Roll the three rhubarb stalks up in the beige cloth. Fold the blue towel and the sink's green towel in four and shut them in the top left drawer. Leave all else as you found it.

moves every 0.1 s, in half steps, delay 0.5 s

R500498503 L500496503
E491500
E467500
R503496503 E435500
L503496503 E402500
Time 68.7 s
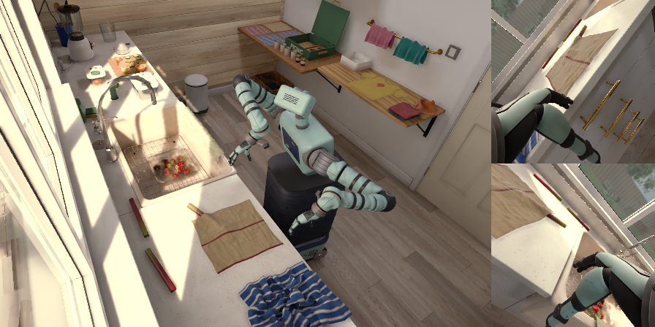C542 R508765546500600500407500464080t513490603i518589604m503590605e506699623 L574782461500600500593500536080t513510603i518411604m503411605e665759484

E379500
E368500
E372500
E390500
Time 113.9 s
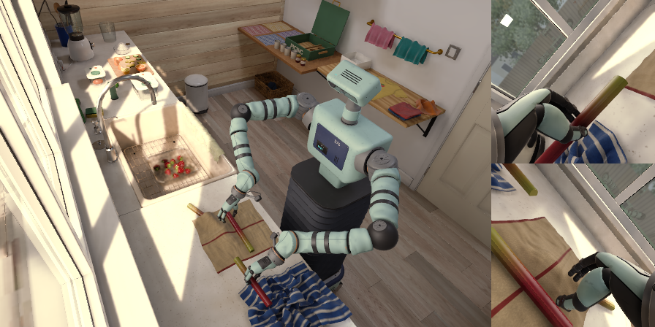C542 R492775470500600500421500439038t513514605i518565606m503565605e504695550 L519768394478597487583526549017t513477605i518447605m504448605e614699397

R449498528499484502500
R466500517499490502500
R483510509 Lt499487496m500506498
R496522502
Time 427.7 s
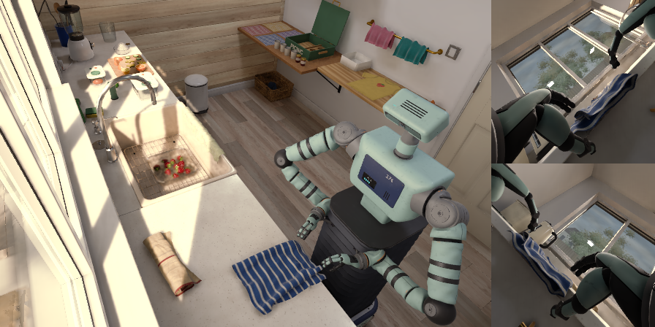C542 R576788454447560440460420455064t513501605i518578605m503578605e558746533 L597787419422560484559580512065t513499604i518422605m504422605e668752364

R494508494495500504500t500496500i500504500m500504500e508510502 L492504498499500506500t500505500i500495500m500495500
R492506493496500503500 L490504497500500504500t500502500i500498500m500498500
R480500482t500497499i499503500m500504500 L476498494t500503500i500496500m500496500
R468498471499500502500t500498499i499502500 L460494489499500502500t500502500e473492499
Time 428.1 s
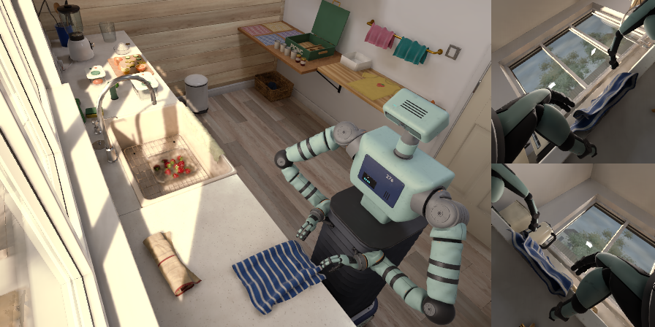C542 R575789453445558439462418457071t513497605i518581605m503581605e558747532 L595788418420558483556582512070t513502604i518419605m503419605e668753364

R461496467t500497499i500502499m500503500 L455494486t500503499i500497500m500496500e469490499
R461494467 L455494486e470490500
R463494468t500497499i500502499m500503500 L457494487t500503499i500498499m500497500e472490500
R466492470t500500501i500502500m500499500e495494493 L462492490t501500500i499500500m500501500e475490500
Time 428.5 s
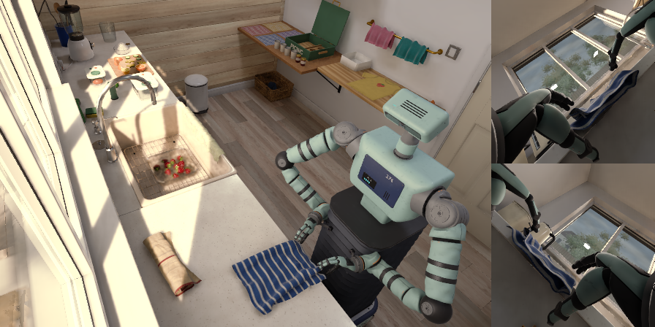C542 R572790451444555437463416459079t512493604i518586605m503585605e559748532 L591789417418555483553584511079t513506604i518415605m503415605e666753365

R485492485m500499500 L480492495i500499500
R503490502t500504501i500499500m500498500 L502492501t500497501i500501500
R511490509 L510490503t500494501m501500500
R513490510t500509502i500494501m500497500 L511490504t500489502i500504501m500502500
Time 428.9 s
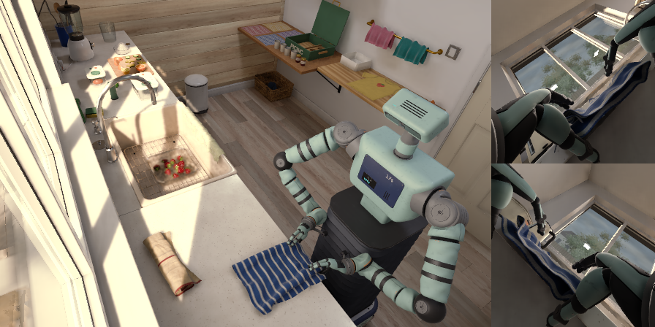C542 R563790443444554437464416460080t512491603i518585606m503588605e556744527 L581789414418554483553584511080t512509604i518413605m503411605e659751365

R513490510t500504501i500498500m500496500 L510490503t500497501i500501500m500505500
R511490509t501503501i500497501m500498500 L510490503t500496501i500499500m500502500
R508492507t501499500i500500499m500499500 L509492505t500501499i500495499m500501500
R506490506t500501500i500497500m500495500 L507492504t500499499i500497498m500505500
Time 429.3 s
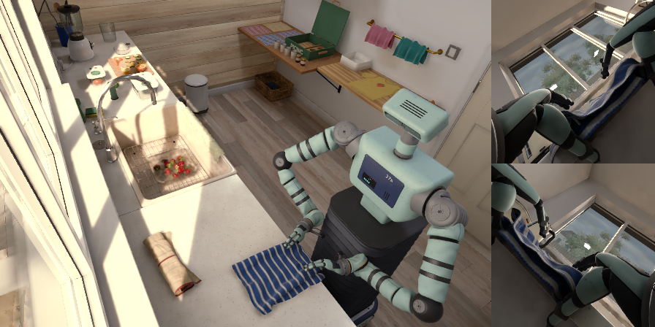C542 R562789441444554437464416460080t512492604i518585605m503587605e556745528 L579787414418554483553584511080t513507604i518416606m503413605e658750364

R506490506 L507492504t500499499i500499499m500505500
R507490504i500496500 L507492504t500497500i500503499
R507490504t500501499m500495500 L507490504t500496500i500506499m500505500
R506490506t500504499i500497500m500495500 L508490502i500498499m500501500
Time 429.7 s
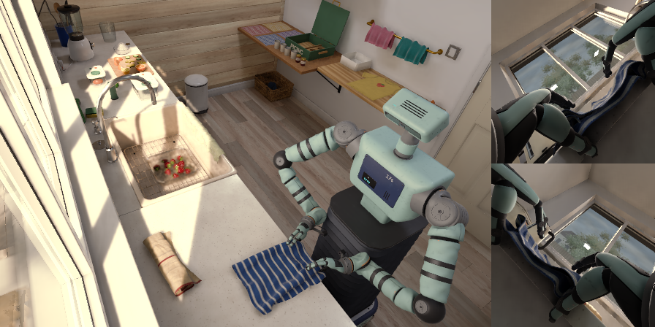C542 R564787443444554437464416460073t513497605i518582606m503584605e556745529 L581786414418554483553584511072t513501605i517418607m504416605e659750364

R506490506t500502500i500497500m500495500 Lt500490500i500499500m500504499
R505492503t500503500i500497500m500495500 L503494502t499497500i500500499m500504500
R503494502t500504500i500497500m500495500 L505494503t500496500i500509499m500505500
R504494505t500506500i500497500m500495500 L506494501t500497499m500505500
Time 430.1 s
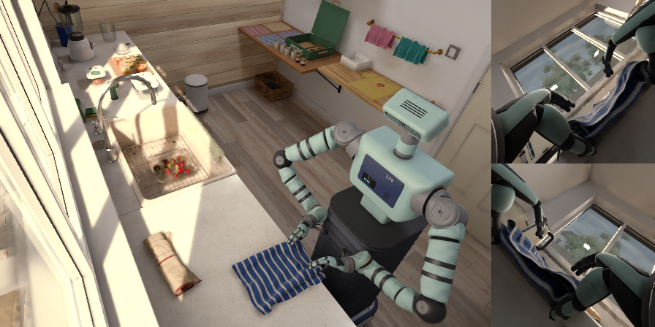C542 R565786444444554438464416459067t512498605i518577606m503579605e556744530 L582784415418554483553584511065t513499605i517422606m504421605e660750364

R504492505t500503500i500497500m500496500 L504494500t500497500i500504500m500505500
R503492502t500503500i500496500 L503494502t500501500m500501500
Rt500503500 L503496502t500494500i500505500m500503500
Ri500497500 Lt500499500i500502500
